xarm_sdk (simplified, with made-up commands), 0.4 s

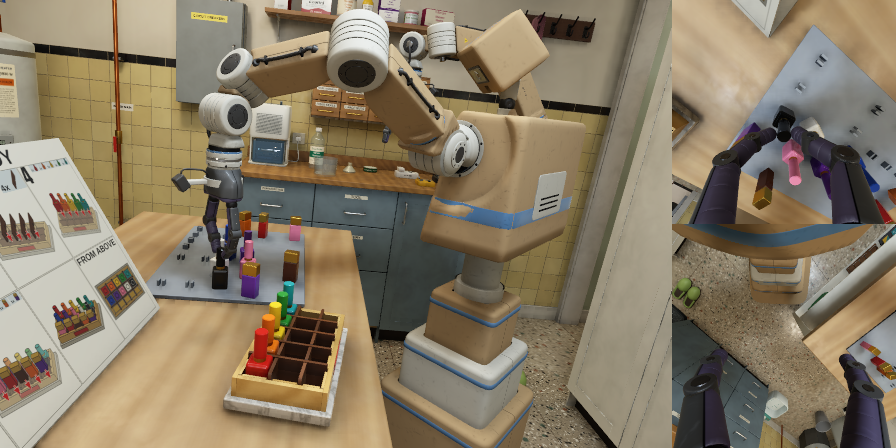R 279 50 1140, 0 0 -100, 0 100 0, 126, tips 0 -74 146, 0 74 147. L 223 650 945, 0 0 -100, 100 -6 0, 16, tips 0 16 146, 0 -16 147. Base. Camera -418 1071 1223, 64 -72 -27, -73 -68 10
right.set_servo_cartesian([279.1, 50.4, 1139.7, -179.9, -0.1, -180.0])
right.set_gripper_position(850)
right.move_thumb(0.0, -74.4, 146.1)
right.move_index(0.0, 73.6, 146.7)
left.set_servo_cartesian([222.6, 650.1, 944.8, 179.9, 0.2, 86.3])
left.set_gripper_position(109)
left.move_thumb(0.0, 16.3, 146.4)
left.move_index(0.0, -16.4, 147.0)
base.move(0.0, 0.0, 0.0)

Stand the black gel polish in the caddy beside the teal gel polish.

right.set_servo_cartesian([279.1, 50.5, 1139.7, -179.9, -0.1, -180.0])
left.set_servo_cartesian([222.4, 650.0, 948.7, 179.9, 0.2, 86.3])
left.set_gripper_position(0)
left.move_thumb(0.0, 8.0, 143.8)
left.move_index(0.0, -5.5, 143.0)
